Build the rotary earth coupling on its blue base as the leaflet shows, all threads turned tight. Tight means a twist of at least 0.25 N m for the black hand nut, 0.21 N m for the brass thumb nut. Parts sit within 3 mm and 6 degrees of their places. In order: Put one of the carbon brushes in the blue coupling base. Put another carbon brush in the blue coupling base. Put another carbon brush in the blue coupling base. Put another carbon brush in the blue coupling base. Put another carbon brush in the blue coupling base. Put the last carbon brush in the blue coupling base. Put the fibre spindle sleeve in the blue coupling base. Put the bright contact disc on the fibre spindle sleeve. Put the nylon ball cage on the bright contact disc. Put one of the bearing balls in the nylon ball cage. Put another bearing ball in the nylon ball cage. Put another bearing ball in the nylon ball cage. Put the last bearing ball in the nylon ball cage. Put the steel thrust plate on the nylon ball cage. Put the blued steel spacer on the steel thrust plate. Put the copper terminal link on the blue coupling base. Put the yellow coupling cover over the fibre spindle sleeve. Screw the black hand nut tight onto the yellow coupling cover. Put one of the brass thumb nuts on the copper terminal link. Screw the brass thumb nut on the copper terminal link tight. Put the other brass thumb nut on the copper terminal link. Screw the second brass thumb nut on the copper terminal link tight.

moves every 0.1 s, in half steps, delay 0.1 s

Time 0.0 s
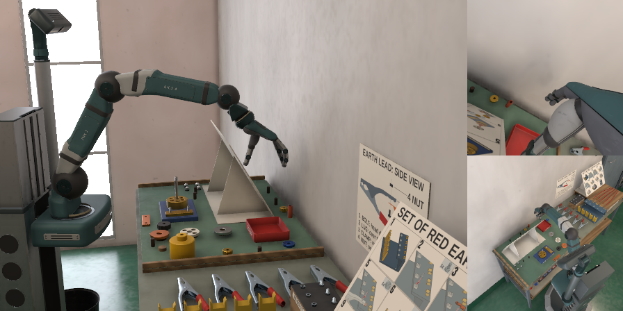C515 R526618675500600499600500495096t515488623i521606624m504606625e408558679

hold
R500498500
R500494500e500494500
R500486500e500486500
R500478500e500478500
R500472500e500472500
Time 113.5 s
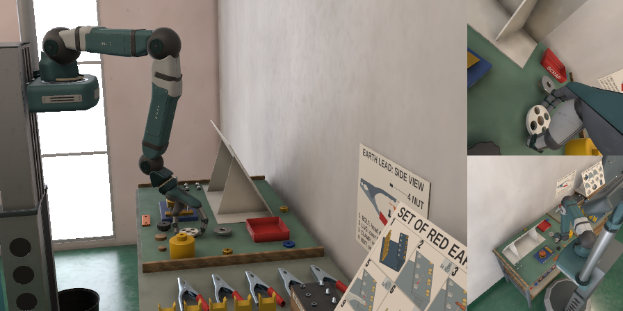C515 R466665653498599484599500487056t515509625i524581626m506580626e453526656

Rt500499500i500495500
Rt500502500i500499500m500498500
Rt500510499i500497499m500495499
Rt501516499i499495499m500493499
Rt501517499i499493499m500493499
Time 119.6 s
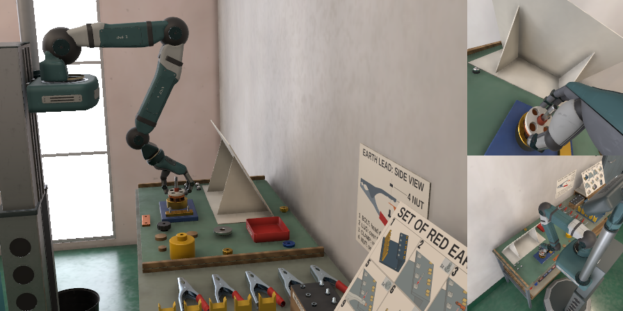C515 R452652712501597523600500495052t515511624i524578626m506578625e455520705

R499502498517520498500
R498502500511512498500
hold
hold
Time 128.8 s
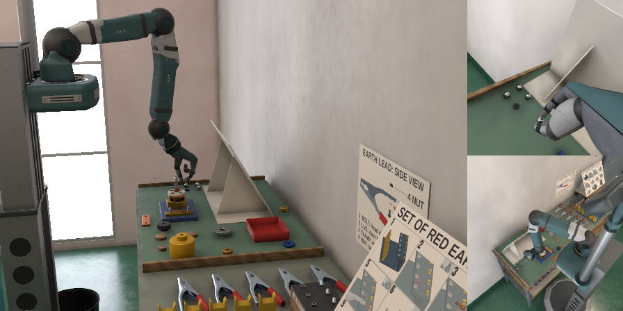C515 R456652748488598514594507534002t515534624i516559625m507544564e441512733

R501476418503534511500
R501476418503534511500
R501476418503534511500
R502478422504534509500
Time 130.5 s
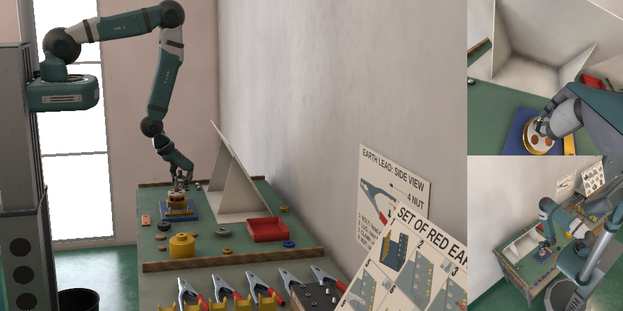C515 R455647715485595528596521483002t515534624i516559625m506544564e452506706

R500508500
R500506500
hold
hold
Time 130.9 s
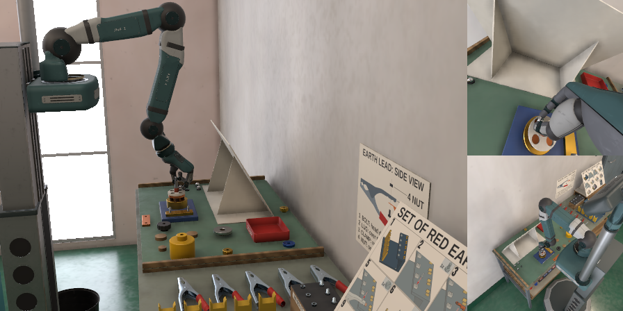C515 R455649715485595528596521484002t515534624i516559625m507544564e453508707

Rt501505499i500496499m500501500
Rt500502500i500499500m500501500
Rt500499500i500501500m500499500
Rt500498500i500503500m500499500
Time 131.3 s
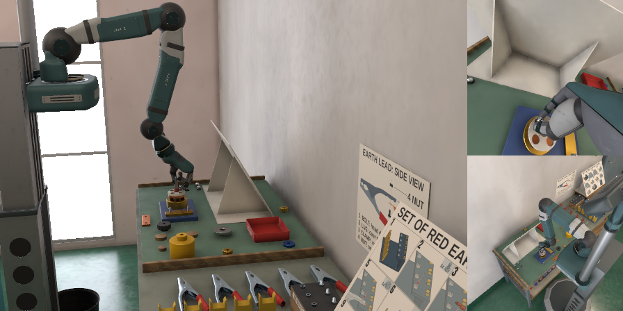C515 R455649715485595528596521484003t515534624i516559625m507544564e453508707

hold
Ri500502500
hold
hold
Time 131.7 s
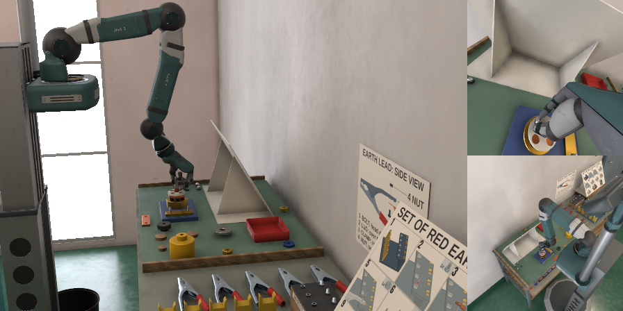C515 R455649715485595528596521484005t515532624i516561625m507544564e453508707

hold
Ri499502501
R500496502500498500500
R500478510498494500500
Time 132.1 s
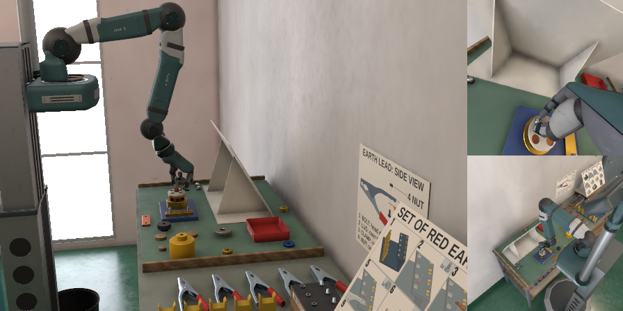C515 R455649715485595528596521484005t515532624i516561625m507544564e453508707

R499462522499488498500t500495500i500504500m500500501
R499468539495478495500m500501504
R499486553493468494500i500503500m500500504
R499500562493464494500t500498500
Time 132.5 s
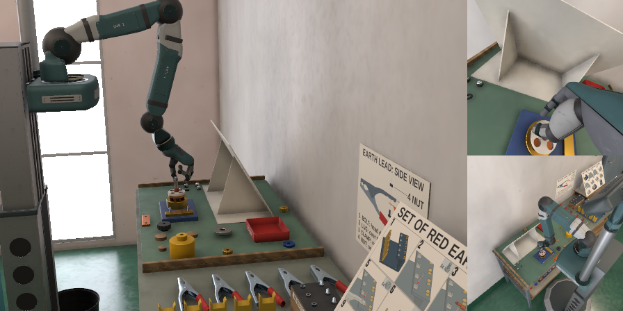C515 R455643719484596525598518492010t515529624i516565625m507544566e450502710

R498506565494464492500i500501500m500500506
R497510565494464492500t500499500
R496512567494464490500m500500505
R496514567494464490500
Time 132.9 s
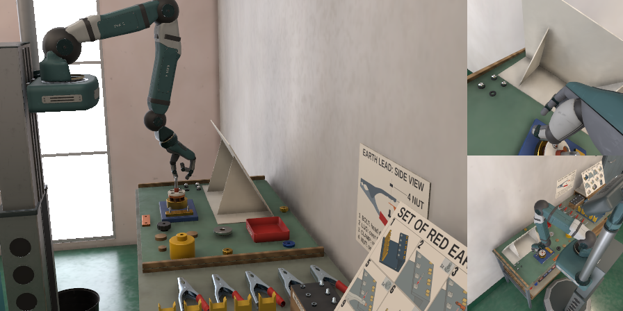C515 R455644731484598515598514517013t515527624i516567625m507543572e446502720

R496516567494466490500
R496518569494466490500
R495520571494466490500
R493520570495464488500
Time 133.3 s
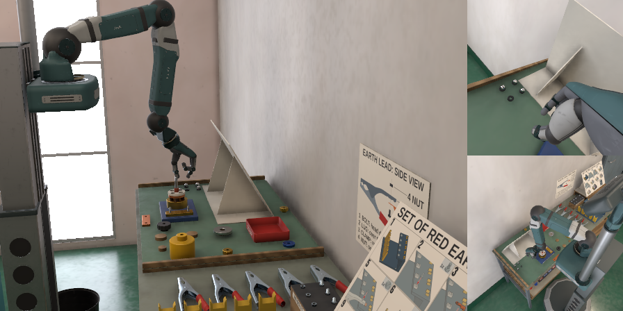C515 R455648745488599507591508540013t515527624i516567625m507543574e442506730

R493520570495466488500
R495522571495466488500
R495524573495466488500
R494524575495466486500
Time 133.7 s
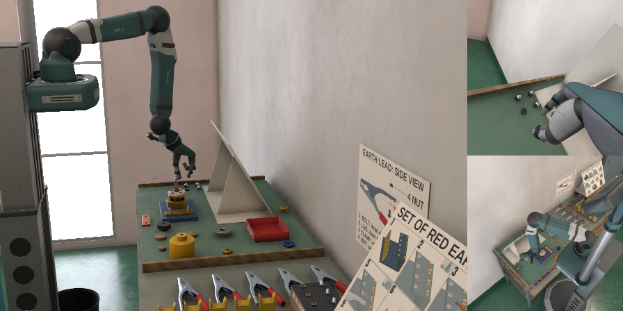C515 R455653759495600499579504562013t515527624i516567625m507543574e437511739

R493524572495468486500
R495520563495472488500
R496516549496478491500
R495508528
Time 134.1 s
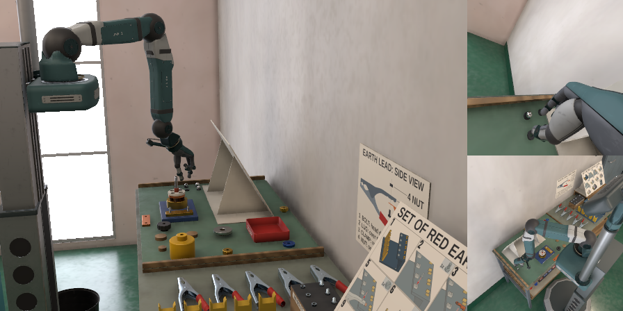C515 R454657773505600495562501578013t515527624i516567625m507543574e431517745

R498502510500496498500
hold
hold
R498516500
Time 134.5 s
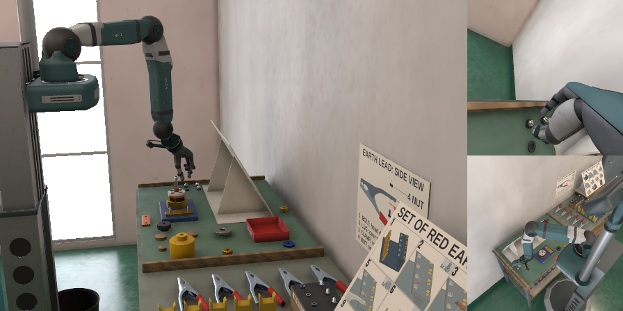C515 R454659777508600494558500581013t515527624i516567625m507543574e430518747

R498532500
R498538500
R500530500
R500518500
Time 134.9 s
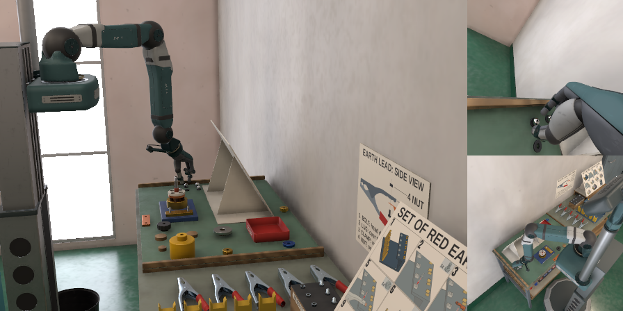C515 R454664777508600494558500581013t515527624i516567625m507543574e430523747

hold
hold
Rt500505500i500496500
hold
Rt500505500i500496500
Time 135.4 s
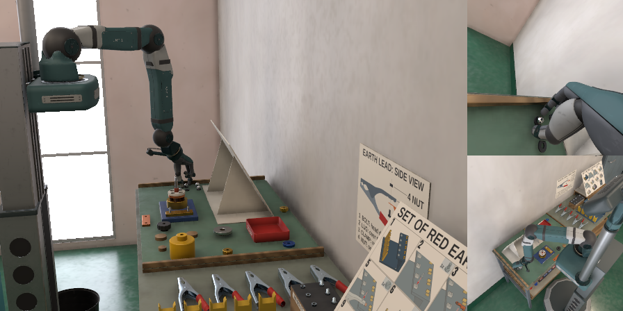C515 R454666777508600495558500581012t515527624i516566625m507543574e430526747

Rt500504500i500495500
Rt500504500
Rt500504500i500495500
Rt500502500i500499500
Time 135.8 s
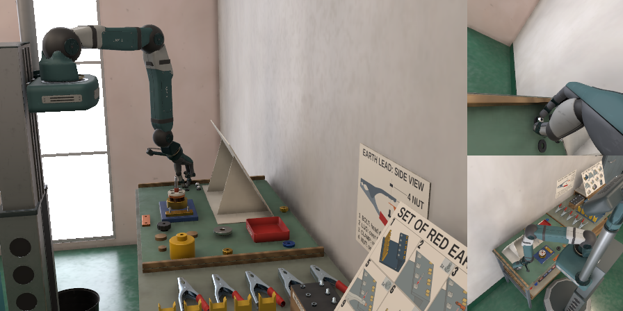C515 R454666777508600495558500581004t515533624i516561626m507543574e430526747

Rt500503499i501496499m500500499
Rt500506498i501493498m500500497
hold
Rt501507498i501493498m500500497
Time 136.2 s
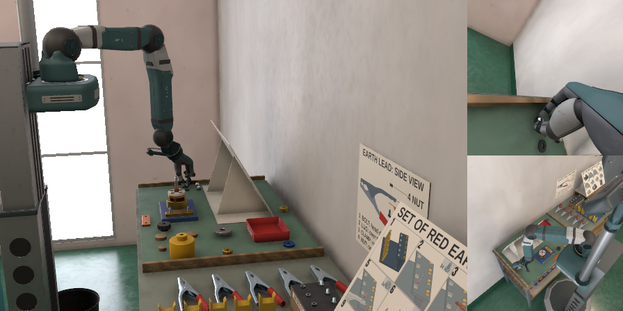C515 R454666777508600495558500581002t515534624i516559626m507543572e430526747

Ri501493498m500500497
Rm500500497
Rm500500497
hold
R500496500m500500497
R500474500
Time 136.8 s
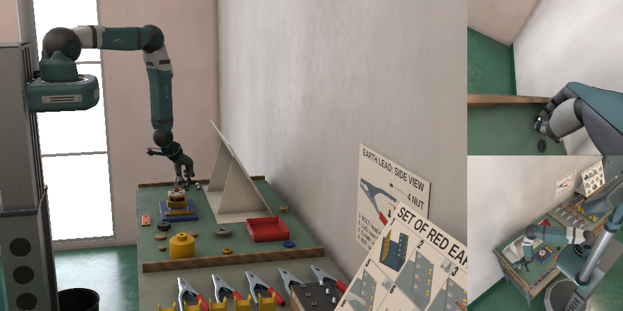C515 R454666777508600495558500581002t515535624i516559626m507544568e430526747

R500450500
R500424498m500501498
R499406496
R501396488500502500500
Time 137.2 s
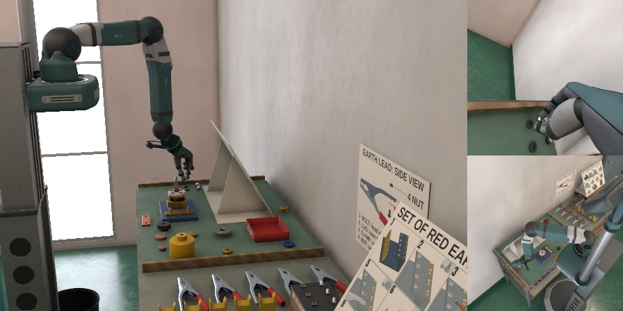C515 R454657777508600495558500581002t515535624i516559626m507544565e430516747

R501396480498504501500
R501402463498506501500
R503414445495508503500
R505440421495512503500
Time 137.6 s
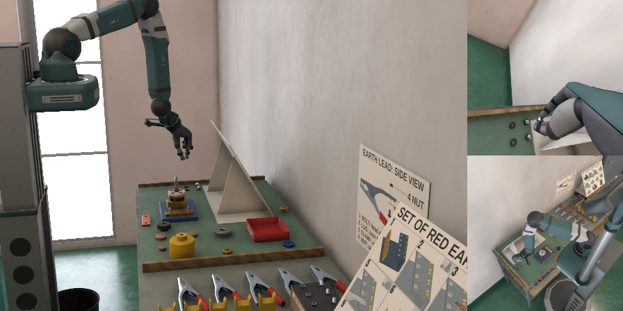C515 R454635772507600494560500580002t515535624i516559626m507545564e427495742

R507466403493516502500
R508486393493518504500
R508496391493520504500
R508500389493522504500
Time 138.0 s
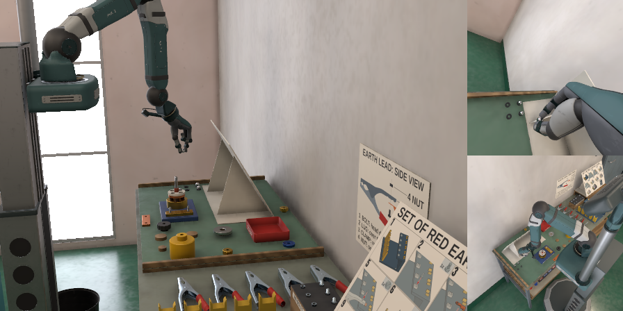C515 R454626754504599490568504573002t515535624i516559626m507545564e430485731

R508502389495522503500
R509502387495524503500
R508506389495526505500
R509522393495526505500
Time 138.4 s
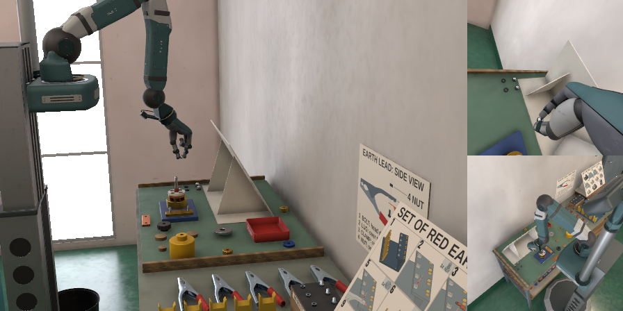C515 R455626732500599486579509561002t515535624i516559626m507545564e437483720

R510542401495524505500
R508566424495518503500
R504580450498512501500
R503576472498508501500
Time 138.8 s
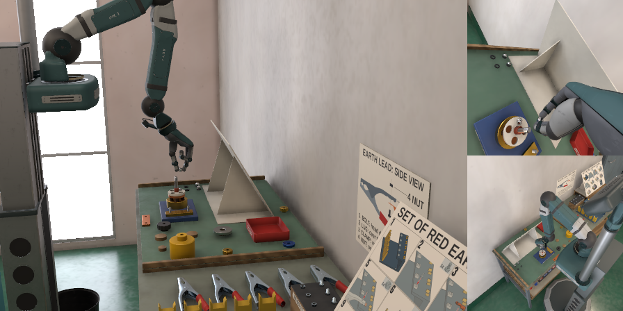C515 R456634713494598484587513547002t515535624i516559626m507545564e446491708

R501560486
R501536494
R500512498500500498500
hold
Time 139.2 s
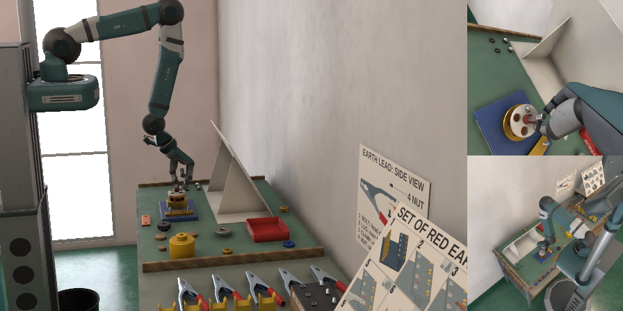C515 R456647709492598483589514544002t515535624i516559626m507545564e452504706

hold
R500504500
R500508500
R500508500
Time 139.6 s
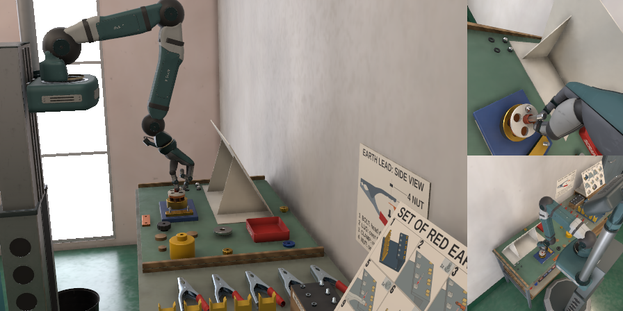C515 R456648709493598483589514544002t515535624i516559626m507545564e452505706

R500506500
hold
hold
hold
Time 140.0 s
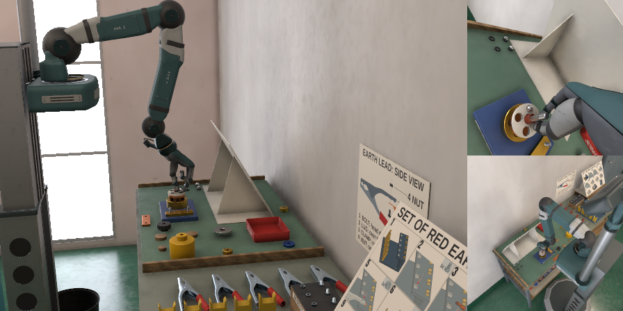C515 R456649709493598483589513544002t515534624i516559625m507545564e452506706

Rt500505499i501495499
Rt500502500i500498500
Rt500499500i500501500
Rt500497500i499504500
Rt500497500
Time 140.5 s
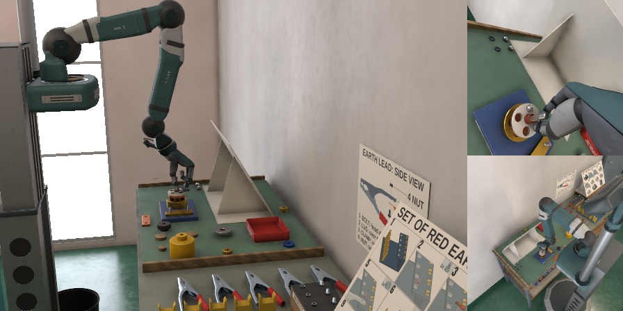C515 R456649709493598484589513544004t515533625i516559626m507545564e452506706

hold
Ri499504500
Ri500504500
hold
